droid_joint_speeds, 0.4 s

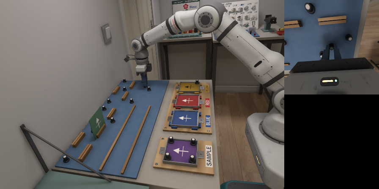R joints 25 43 71 0 66 -22, 655 -272 31, 0 0 -100, -5 -100 0, 13. Torso joints 415. Base. Camera 403 676 506, 25 -84 -48, -97 -21 -13

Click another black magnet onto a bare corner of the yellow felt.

[0.03, -0.29, 0.31, 0.00, -0.01, -0.03, 1.00, 0.000, 0.000, 0.000, 0.000]
